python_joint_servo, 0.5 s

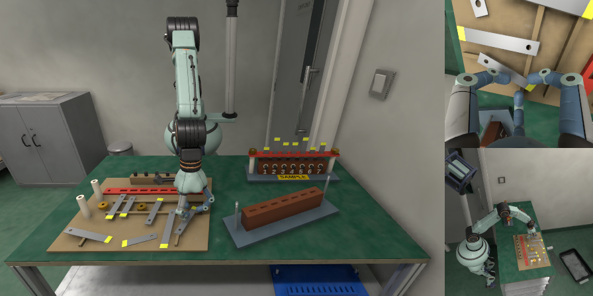R joints -8 43 90 -8 36 -145, 579 65 28, 13 -5 -99, -92 36 -14, 31, tips 0 -23 133, 20 12 133, -20 12 132. Torso joints 313. Base. Camera 1040 156 493, -88 1 -47, 1 100 0
arm.servo_j([-0.140, 0.745, 1.574, -0.139, 0.623, -2.526])
arm.gripper.move(0.031)
arm.move_thumb(0.000, -0.023, 0.133)
arm.move_index(0.020, 0.012, 0.133)
arm.move_middle(-0.020, 0.012, 0.132)
torso.move(0.313)
base.move(0.000, 0.000, 0.000)

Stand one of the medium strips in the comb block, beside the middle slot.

arm.servo_j([-0.140, 0.760, 1.574, -0.144, 0.608, -2.521])
arm.gripper.move(0.030)
arm.move_thumb(0.000, -0.021, 0.133)
arm.move_index(0.018, 0.011, 0.133)
arm.move_middle(-0.019, 0.011, 0.133)
